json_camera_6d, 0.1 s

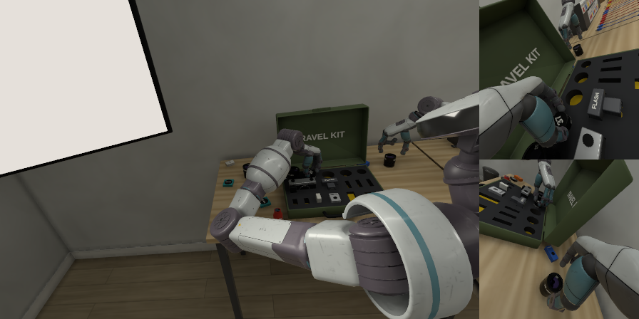R 742 -44 1280, 13 85 51, -91 -10 40, 47, tips 21 12 153, 21 104 155, 9 54 92. L 340 54 1243, 16 83 53, -71 47 -52, 35, tips 21 -27 153, 35 -81 154, 9 -83 154. Base. Camera 1601, -14 -85 -51
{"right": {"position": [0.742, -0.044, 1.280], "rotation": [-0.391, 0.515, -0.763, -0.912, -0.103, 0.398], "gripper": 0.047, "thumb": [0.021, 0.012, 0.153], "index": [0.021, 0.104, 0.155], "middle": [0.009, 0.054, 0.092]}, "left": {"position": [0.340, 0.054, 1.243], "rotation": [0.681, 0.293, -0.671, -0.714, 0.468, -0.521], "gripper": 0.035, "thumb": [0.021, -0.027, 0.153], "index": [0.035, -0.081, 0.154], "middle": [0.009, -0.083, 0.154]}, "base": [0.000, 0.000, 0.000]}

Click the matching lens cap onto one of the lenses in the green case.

{"right": {"position": [0.742, -0.044, 1.282], "rotation": [-0.392, 0.514, -0.763, -0.911, -0.102, 0.399], "gripper": 0.047, "thumb": [0.022, 0.012, 0.153], "index": [0.021, 0.104, 0.155], "middle": [0.009, 0.054, 0.092]}, "left": {"position": [0.340, 0.052, 1.242], "rotation": [0.679, 0.289, -0.675, -0.716, 0.463, -0.522], "gripper": 0.020, "thumb": [0.025, -0.064, 0.142], "index": [0.032, -0.063, 0.149], "middle": [0.008, -0.066, 0.148]}, "base": [0.000, 0.000, 0.000]}
